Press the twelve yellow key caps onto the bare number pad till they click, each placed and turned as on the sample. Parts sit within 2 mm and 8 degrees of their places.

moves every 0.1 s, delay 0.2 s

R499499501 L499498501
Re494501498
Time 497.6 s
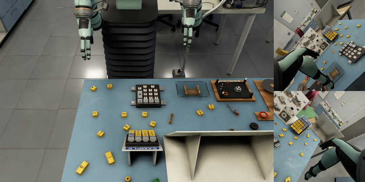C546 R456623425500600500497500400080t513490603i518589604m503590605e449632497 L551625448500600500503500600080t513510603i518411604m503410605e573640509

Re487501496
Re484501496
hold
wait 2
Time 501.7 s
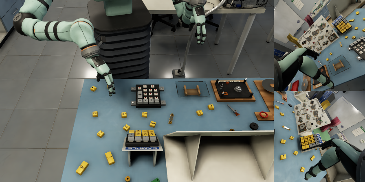C546 R469641392500599486561489421080t513490603i518589604m503590605e389607449 L562625452500600500476500597080t513510603i518411604m503410605e567640516

R453509495504506499500e475473509
R467503497503505499500e484480507
R482500499502503499500e492490504
R494499500e498496501
hold
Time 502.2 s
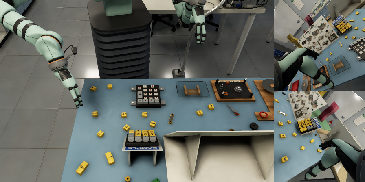C546 R442649388502600496552496415080t513490603i518589604m503590605e372590454 L561625452500600500476500597080t513510603i518411604m503410605e567640516

hold
hold
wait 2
R500498502
R500497503
hold
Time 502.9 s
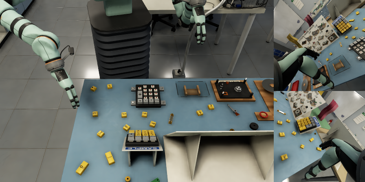C546 R440649388502600497552496415080t513490603i518589604m503590605e371589455 L562625452500600500476500597080t513510603i518411604m503410605e566640516

hold
hold
Le516494504
Le539483512
R501498501 Le550473515
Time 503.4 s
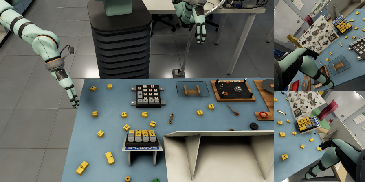C546 R440649389502600497552496415080t513490603i518589604m503590605e371589455 L561625452500600500476500597080t513510603i518411604m503410605e566640516

Le551465515
Le548460514
Le543455512
Le538451510
Le532448508
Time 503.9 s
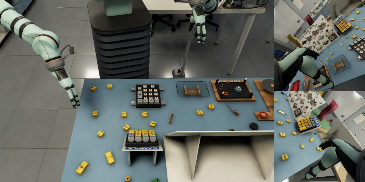C546 R440649389502600497552496415080t513490603i518589604m503590605e371589455 L562625452501600501476500597080t513510603i518411604m503410605e591625523

L499498501e527446506
Le521446503
Le515448501
Le510450499
Le506462499
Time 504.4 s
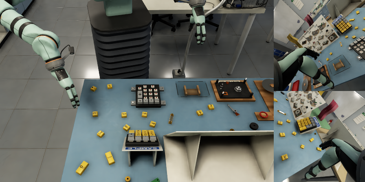C546 R440649389502600497552496415080t513490603i518589604m503590605e371589455 L562625452501600500476500597080t513510603i518411604m503410605e608596526

hold
hold
L500498501
hold
hold
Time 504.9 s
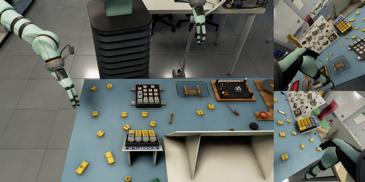C546 R440649388502600497552496415080t513490603i518589604m503590605e371589455 L562625452500600500476500597080t513510603i518411604m503410605e611581526

R500498501 L500498501
hold
Re500502499 Le501501499
R500498501e499503499 Le501502498
Re498504498 Le501503498
Re498505498 L500497501e501503498
R499497501e497506498 Le501504498
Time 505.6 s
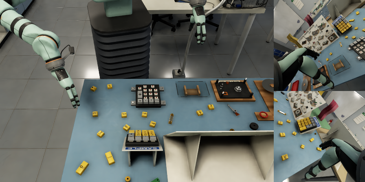C546 R440649389502600497552496415080t513490603i518589604m503590605e371590455 L562625452500600500476500597080t513510603i518411604m503410605e611581526

Re497506498 Le501504498
Re498507498 Le501505498
Re498507497 Le501505498
Re497508497 Le501506497
Re497509497 Le501507497
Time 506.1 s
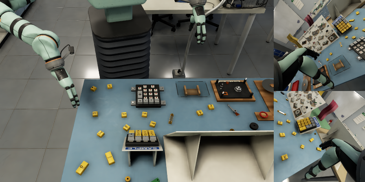C546 R440649389502600497552496414080t513490603i518589604m503590605e369593454 L562625452500600500476500597080t513510603i518411604m503410605e612583525

Re498509497 L500497501e501507498
Re498508497 L500497501e501507498
Re498509497 Le500507497
Re498510497 Le500508498
Re498510497 Le500510498
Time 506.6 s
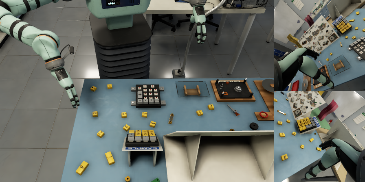C546 R440649388502600497552496414080t513490603i518589604m503590605e367597453 L562625452500600500476500597080t513510603i518411604m503410605e613586524

Re499511497 Le500511497
Re499510497 Le500510497
Re499510497 Le500511497
Re499512497 Le500514496
R500499501e500513496 L500499501e500515495
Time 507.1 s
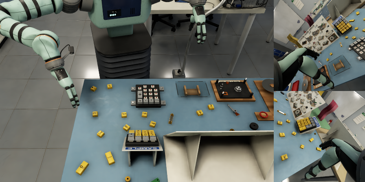C546 R440648388502600497552496415080t513490603i518589604m503590605e366603452 L562624452500600500476500597080t513510603i518411604m503410605e612591524

Re500512496 Le500515494
Re500511497 L500499501e500514494
Le501512494
R500499501e501508497 Le501510494
Re501508497 Le501509494
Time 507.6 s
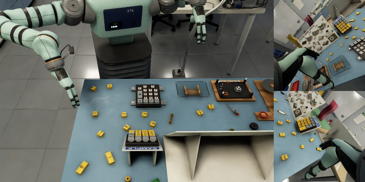C546 R440649388502600497552496414080t513490603i518589604m503590605e365609451 L562625452500600500476500597080t513510603i518411604m503410605e612598522

L500501501
R500500501e501506497 Le501507495
R500500501
hold
hold
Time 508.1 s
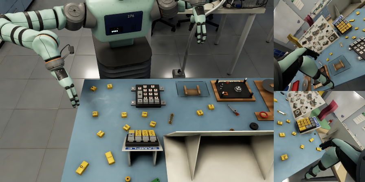C546 R440648389502600497552496415080t513490603i518589604m503590605e365611450 L562624452500600500476500597080t513510603i518411604m503410605e612602520

hold
hold
hold
R502503492500506500500t500503501i500497501m500497500
R504507484500512500500t500509501i500491501m500491500
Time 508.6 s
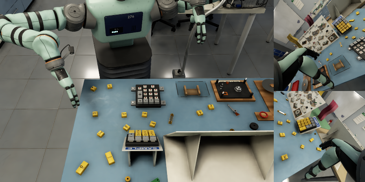C546 R440649389502600497552496415080t513490603i518589604m503590605e365612450 L562625452500600500476500597080t513510603i518411604m503410605e612602520

R506511477500515500500t500512501i500489501m500488500
R507513472499517500500t500512500i500489500m500488500
R508514469499517500500t500508501i500496501m500498500
R508515467499518501500t499500500i500499500m500499500
R508515466499518501500t500504500i500498500m500499500
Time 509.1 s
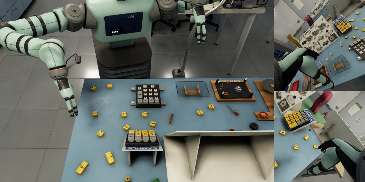C546 R442654378502600497532496405064t513501605i518578606m503578605e371617441 L562625452500600500476500597080t513510603i518411604m503410605e612602520

R508515467499518500500t501516499i500490500m500493500
R508516467499518500500t500499500i500501500m500498500
R508515466499518500500t500502500i500499500m500498500
R508516467499518500500t500492500i500503499m500501500
R508517468498518501500i500501499
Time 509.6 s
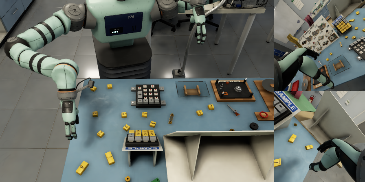C546 R447663359500600497499497400048t513512605i518571606m503574605e386625428 L562625452500600500476500597080t513510603i518411604m503410605e612602520

R507519469498518501500
R507521471499518500500
R506522478499517500500
R504520485498514500500
R501516492498510501500
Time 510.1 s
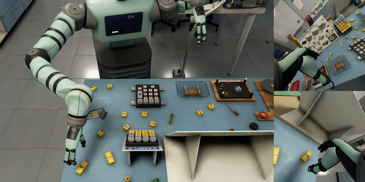C546 R451673341499600498465497406057t513504605i518574605m503575605e408631419 L562625452500600500476500597080t513510603i518411604m503410605e612602520

R499510498499506501500
R499505501
hold
hold
hold
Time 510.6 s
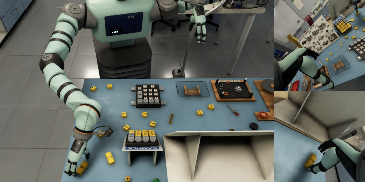C546 R452681336497600497450496413058t513504605i518575605m503575605e418635418 L562625452500600500476500597080t513510603i518411604m503410605e612602520

hold
hold
hold
R498498501
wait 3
Re501495499
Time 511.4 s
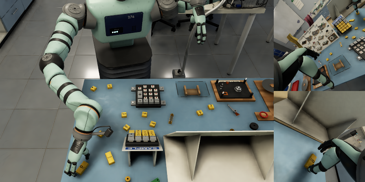C546 R451681336497600497450496413058t513504605i518575605m503575605e418635418 L562625452500600500476500597080t513510603i518411604m503410605e612602520

Re501487498
Re503483498
Re505482499
R500498502e506482500
Re507484500
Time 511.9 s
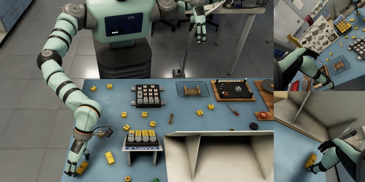C546 R451682336497600497450496413058t513504605i518575605m503575605e417630417 L562625452500600500476500597080t513510603i518411604m503410605e612603520

R499498501e507489500
Re505496500
hold
hold
hold
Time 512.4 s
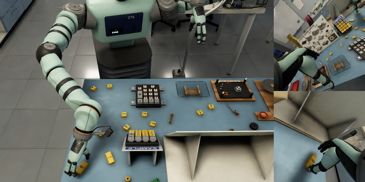C546 R452682336497600497450496413058t513504605i518575605m503575605e419622417 L562625452500600500476500597080t513510603i518411604m503410605e612602520

R498503502
R498508503
R498508503
R499505502
R499505502500500499500
R499506502
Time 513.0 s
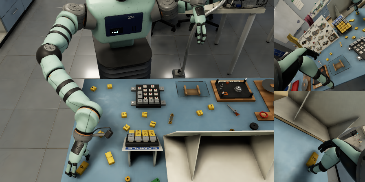C546 R451685337497600497450496413058t513504605i518575605m503575605e419624417 L562625452500600500476500597080t513510603i518411604m503410605e612602520

R499504502
R499502501
hold
hold
Rt500501500i500496500m500497500
